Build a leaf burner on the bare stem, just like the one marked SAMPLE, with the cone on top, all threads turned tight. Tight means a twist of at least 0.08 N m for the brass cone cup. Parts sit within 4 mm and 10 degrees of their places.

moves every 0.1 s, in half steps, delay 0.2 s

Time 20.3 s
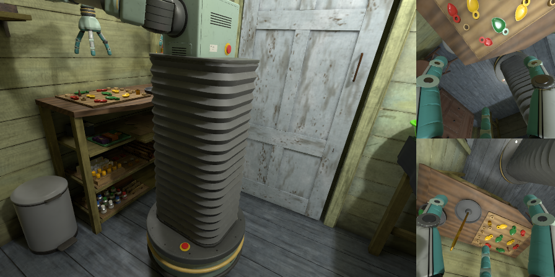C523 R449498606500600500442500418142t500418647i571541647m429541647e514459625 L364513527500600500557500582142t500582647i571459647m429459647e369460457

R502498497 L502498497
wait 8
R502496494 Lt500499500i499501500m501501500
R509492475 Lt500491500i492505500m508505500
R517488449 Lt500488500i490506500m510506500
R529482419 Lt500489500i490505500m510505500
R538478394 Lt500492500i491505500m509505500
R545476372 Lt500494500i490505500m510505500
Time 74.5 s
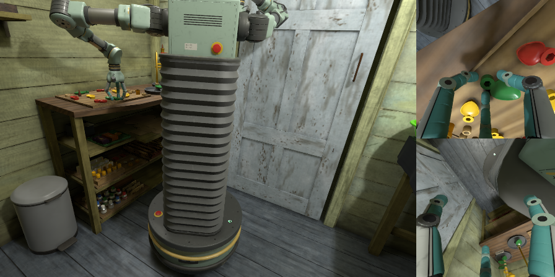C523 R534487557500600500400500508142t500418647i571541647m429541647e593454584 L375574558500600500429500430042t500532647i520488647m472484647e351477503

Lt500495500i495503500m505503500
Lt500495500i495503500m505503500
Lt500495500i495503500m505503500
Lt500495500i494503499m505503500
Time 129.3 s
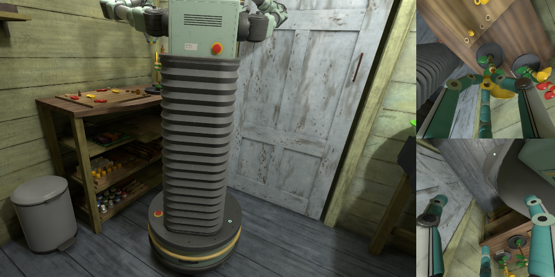C523 R534487557500600500400500508142t500418647i571541647m429541647e593454584 L409495630500600500424500565020t500519646i511493646m481489646e373460572

L515496514503496499500
Li494503497
hold
hold
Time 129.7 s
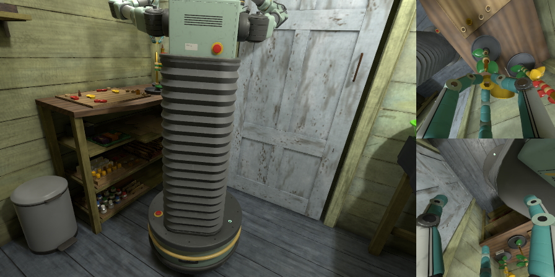C523 R535487558500600500400500508142t500418647i571541647m429541647e593454584 L415495637500600500419500558021t500519646i512493646m481489646e380458580

hold
hold
L504496498500478500500
L505496496500456500500
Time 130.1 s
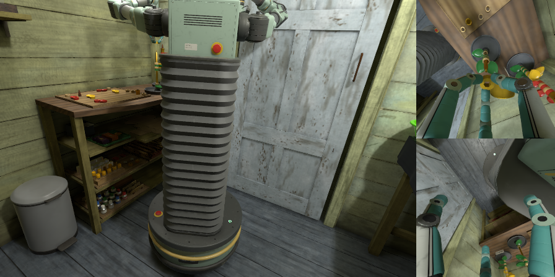C523 R534487557500600500400500508142t500418647i571541647m429541647e593454584 L414495637500600501419500558021t500519646i512493646m481489646e379458580

L506498494500440500500e506500506
L506498494500438500500
L505498496500438500500
L505496496500442500500t500493497i493504496m509504496e507498507
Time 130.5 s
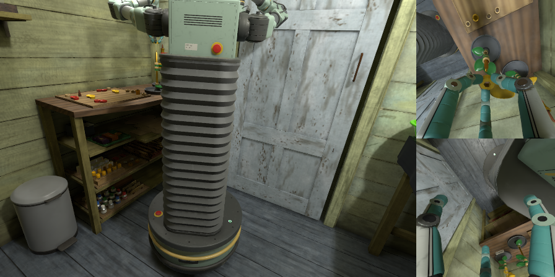C523 R534487557500600500400500508142t500418647i571541647m429541647e593454584 L415495637500600501408500539021t500519646i512493646m481489646e380459580

L504498498500462500500t501492497i491505495m511505495
L504496498500482500500t501493497i493504496m509504496
Lt500495498i494503497m507504497
hold
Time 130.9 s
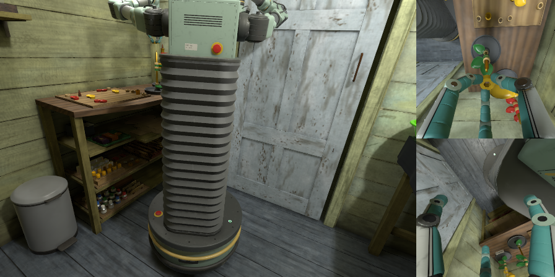C523 R534487557500600500400500508142t500418647i571541647m429541647e593454584 L415495637500600500400500503020t500519646i512493646m482489646e380459580

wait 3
L501498496
hold
hold
L502496497
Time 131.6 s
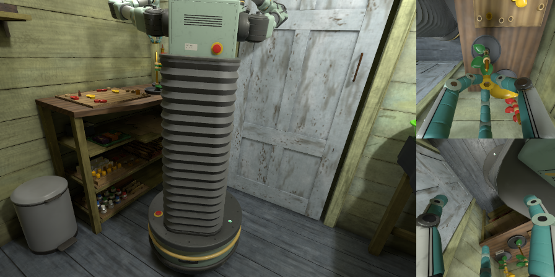C523 R534487557500600500400500508142t500418647i571541647m429541647e593454584 L415495637500600500400500502021t500519646i512493646m481489646e380459580

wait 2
L502512497
L503528495499498502500
L502544494
L502548497
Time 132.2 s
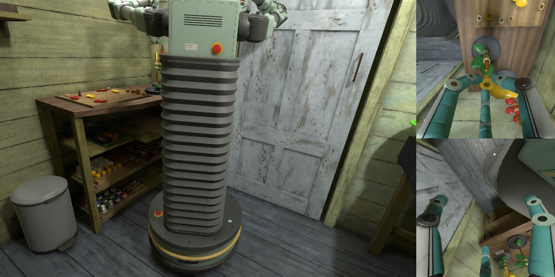C523 R534487557500600500400500508142t500418647i571541647m429541647e593454584 L415496637500600500400500503021t500519646i512493646m481489646e380459580

L501552498
L502552497
L501552496
L502550497
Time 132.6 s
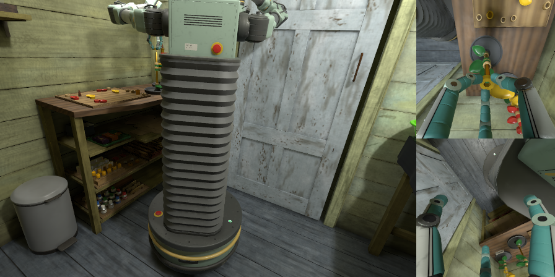C523 R534487557500600500400500508142t500418647i571541647m429541647e593454584 L415506637499600500400499502021t500519646i512493646m481489646e378465580

L502550497
L502552497t501494497i493504496m509505496
L502546497t501493497i492504496m510505496
L502538497t501492497i491505496m511506495
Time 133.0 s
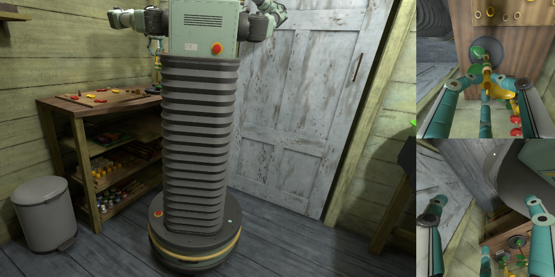C523 R534487558500600500400500508142t500418647i571541647m429541647e593454584 L415516637499600500400499502021t500519646i512493646m481489646e377471580

L502526497t501494498i492504497m509505496
L502516497i493503497m508504496
L502512497t501495498i494503497m507504497
L502510497t501495498
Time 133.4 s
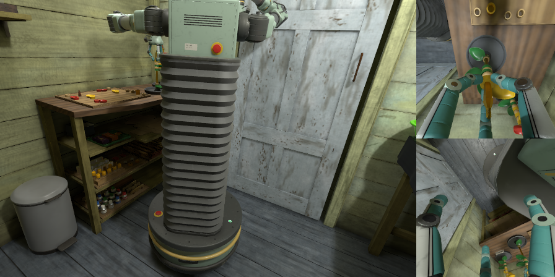C523 R534487557500600500400500508142t500418647i571541647m429541647e593454584 L415523637500600500400500502020t500519646i512493646m481489646e376476579

L502510497t501495498
L502508497
L502508497
L502508497
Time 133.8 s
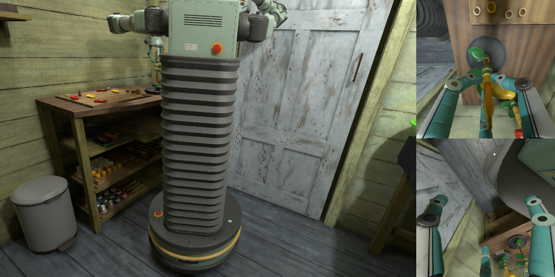C523 R534487557500600500400500508142t500418647i571541647m429541647e593454584 L415526637500600500400500502021t500519646i512493646m481489646e376478579

L502506497
hold
hold
hold
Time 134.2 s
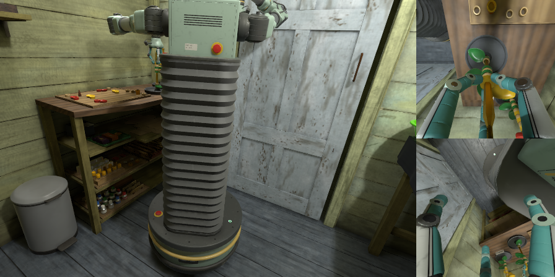C523 R534487558500600500400500508142t500418647i571541647m429541647e593454584 L415528637499600500400499502021t500519646i511493646m481489646e376479579

Lt500497499i497502499m504502499
Lt500499500i499500500m501500500
Lt500502500i501499500m499499500
Lt500503500i502499500m498499500
Lt500504500i504498500m497498500
Lt500507500i510495500m494496500
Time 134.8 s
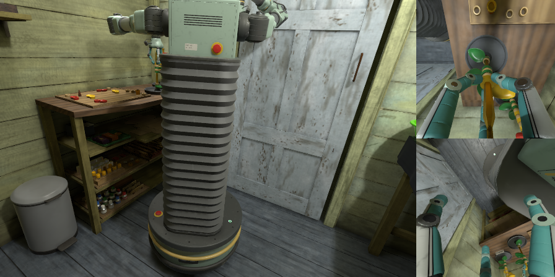C523 R534487557500600500400500508142t500418647i571541647m429541647e593454584 L415528637500600500400500502023t500520647i512492647m480488646e376479579

Lt500505500i510494500
Li508496500m497499500
Lm501501500
Li502499500
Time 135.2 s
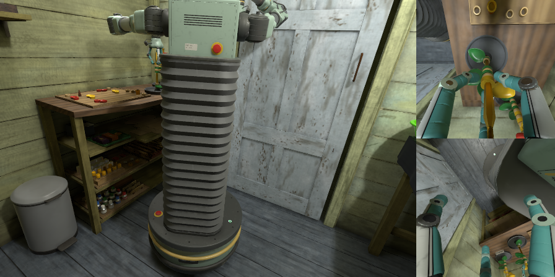C523 R534487557500600500400500508142t500418647i571541647m429541647e593454584 L415528636500600500400500502034t500526647i518489646m476486646e376479579

L502480497
L502452497
L502424497
L502404497
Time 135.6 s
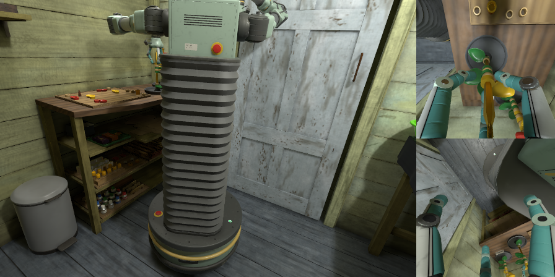C523 R534487557500600500400500508142t500418647i571541647m429541647e593454584 L415526636500600500400500502040t500528647i524486647m475486646e376478579

L499396494
L489392491
L468408476
L436430456
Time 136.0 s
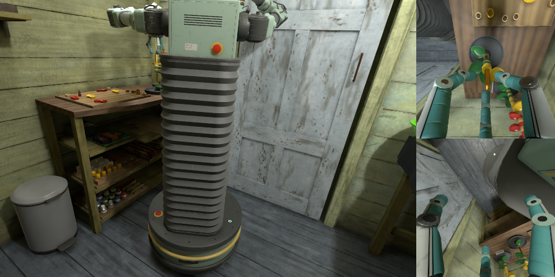C523 R534487557500600500400500508142t500418647i571541647m429541647e593454584 L415512636500600500400500502040t500528647i524486647m475486646e377469579

L404460435
L382488418
L373516412
L373536412500500500500
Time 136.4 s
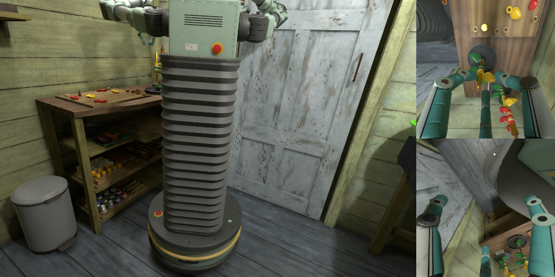C523 R535487558500600500400500508142t500418647i571541647m429541647e593454584 L402498628500600500400500502040t500528647i524486647m475486646e371461571

L378552416
L383564416500498500500
L387574417
L389578418
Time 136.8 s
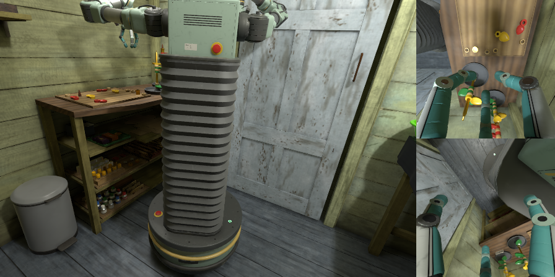C523 R534487557500600500400500508142t500418647i571541647m429541647e593454584 L378505613500600500400500502040t500528647i524486647m475486646e358467551

L391580419
L389580421
L391580422
L389580421499498502500
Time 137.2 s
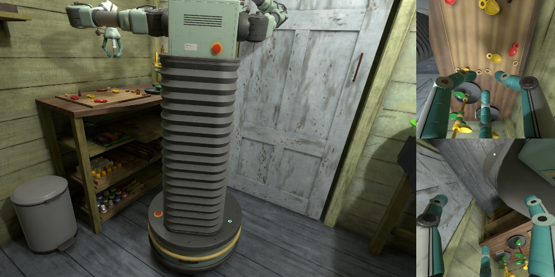C523 R534487557500600500400500508142t500418647i571541647m429541647e593454583 L357521598501600500400500501040t500528647i524486647m475486646e352476531

L392582420e499522435
L391582419e502520446
L391582419e503524454
L389580421
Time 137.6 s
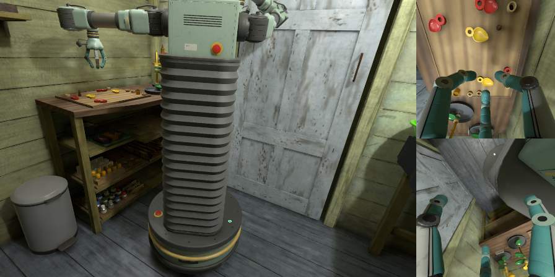C523 R534487557500600500400500508142t500418647i571541647m429541647e594454583 L336537584500600499400500500040t500528647i524486647m475486646e350480516

L396580422502498501500
L401572428
L413562436
L429550449
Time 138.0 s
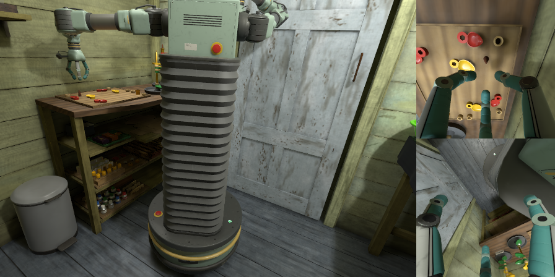C523 R534487557500600500400500508142t500418647i571541647m429541647e594454583 L315552570501600500400501500040t500528647i524486647m475486646e351483510

L452534464
L477516480
L494502491
hold
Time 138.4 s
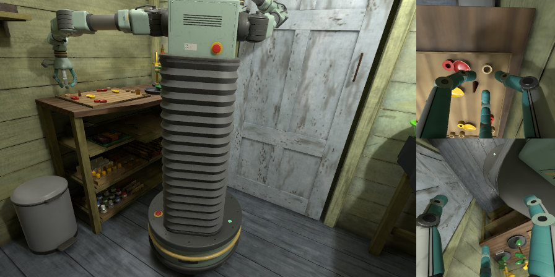C523 R534487557500600500400500508142t500418647i571541647m429541647e594454583 L303561562501600500400501499040t500528647i524486647m475486646e351484512

hold
hold
L503512499
L503528499
L502542501
